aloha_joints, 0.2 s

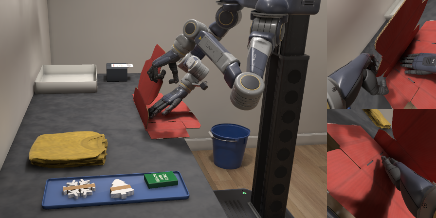R joints 32 36 -107 107 -4 -78 69, 378 23 761, 7 2 -100, 96 26 8, 30, tips 56 104 74, 27 143 97, 5 154 101, -18 146 97, -39 121 88. L joints 52 60 -72 122 50 -88 32, 434 133 949, -1 0 -100, -92 39 1, 26, tips 16 -19 106, 16 -75 108, 6 -44 74, -10 -40 66, -21 -39 59. Torso joints 540. Base. Camera 690 1540 1355, -17 -93 -33, -98 17 3
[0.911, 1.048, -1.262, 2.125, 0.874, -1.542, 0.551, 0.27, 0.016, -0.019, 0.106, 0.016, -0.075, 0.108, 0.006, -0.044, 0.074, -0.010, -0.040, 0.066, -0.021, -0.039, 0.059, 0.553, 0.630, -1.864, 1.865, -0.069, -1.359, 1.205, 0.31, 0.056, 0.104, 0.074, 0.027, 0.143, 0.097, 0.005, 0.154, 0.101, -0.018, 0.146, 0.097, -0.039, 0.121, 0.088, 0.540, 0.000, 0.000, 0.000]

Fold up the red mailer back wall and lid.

[0.818, 1.101, -1.216, 1.994, 0.837, -1.540, 0.616, 0.27, 0.016, -0.019, 0.106, 0.017, -0.075, 0.107, 0.006, -0.044, 0.075, -0.010, -0.040, 0.066, -0.021, -0.039, 0.059, 0.541, 0.632, -1.837, 1.850, -0.014, -1.364, 1.179, 0.16, 0.056, 0.104, 0.074, 0.027, 0.143, 0.097, 0.004, 0.141, 0.114, -0.018, 0.146, 0.096, -0.040, 0.123, 0.085, 0.539, 0.000, 0.000, 0.000]
